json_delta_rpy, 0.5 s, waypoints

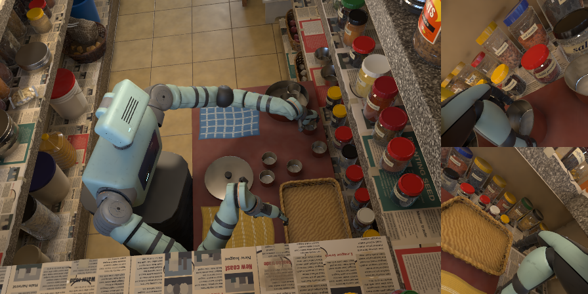R 550 -110 1041, 0 0 -100, 100 0 0, 81, tips 13 -10 103, 18 89 104, 3 90 105. L 645 421 842, 0 0 -100, -76 -65 0, 39, tips 13 -4 105, 13 -75 106, 5 -37 62. Base. Camera 616 -570 2270, -20 49 -85, 97 21 -11

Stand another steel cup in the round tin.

{"right": {"position": {"x": 0.0, "y": -0.1, "z": 0.0}, "rotation": {"roll": 0.0, "pitch": -0.1, "yaw": 0.0}}, "left": {"position": {"x": 0.3, "y": -0.1, "z": 13.7}, "grip": 0.28, "thumb": {"thumb_x": 0.4, "thumb_y": -11.7, "thumb_z": -0.1}, "index": {"index_x": 0.4, "index_y": 12.1, "index_z": -0.1}, "middle": {"middle_x": 0.0, "middle_y": -0.1, "middle_z": -5.3}}, "base": {"forward": -0.2, "left": 0.0, "turn_left": 0.0}}
